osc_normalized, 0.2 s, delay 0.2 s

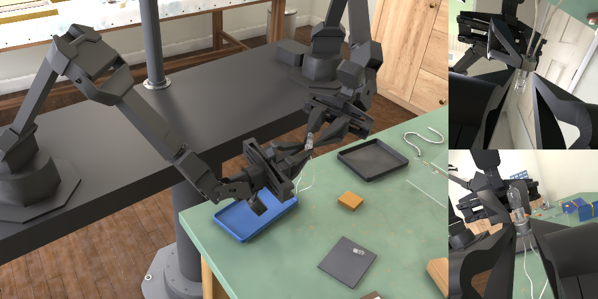R 435 -9 162, 18 97 13, 98 -17 -8, 16. L 436 4 185, 19 -97 -14, 98 19 -4, 20. Camera 856 -525 650, -64 48 -60, 60 80 0

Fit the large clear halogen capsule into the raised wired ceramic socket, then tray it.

[-0.004, -0.002, -0.021, -0.028, 0.005, 0.006, 0.82, -0.025, 0.140, 0.032, 0.000, 0.002, -0.003, -0.02]
